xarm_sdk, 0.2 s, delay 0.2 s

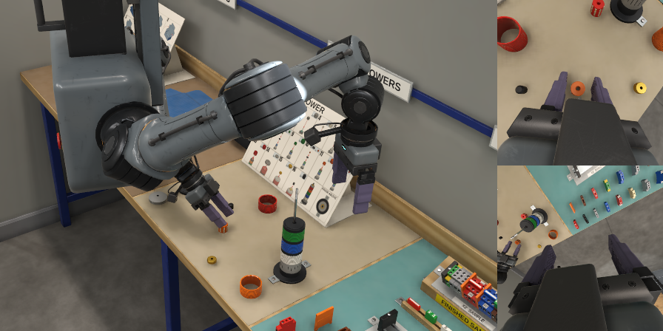R 446 -295 428, 0 0 -100, 0 -100 0, 94. L 304 151 49, 55 -40 -73, -59 -81 0, 44. Base. Camera -47 -1212 1160, 24 80 -55, 96 -27 3
right.set_servo_cartesian([445.8, -295.2, 427.9, 180.0, 0.0, 0.0])
right.set_gripper_position(850)
left.set_servo_cartesian([304.4, 151.0, 48.7, -179.7, -42.7, -36.3])
left.set_gripper_position(396)
base.move(0.0, 0.0, 0.0)

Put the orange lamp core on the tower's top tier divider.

right.set_servo_cartesian([445.7, -295.5, 427.6, 180.0, 0.0, 0.0])
left.set_servo_cartesian([303.3, 152.2, 36.8, -179.8, -42.7, -36.3])
base.move(0.0, 0.1, 0.0)
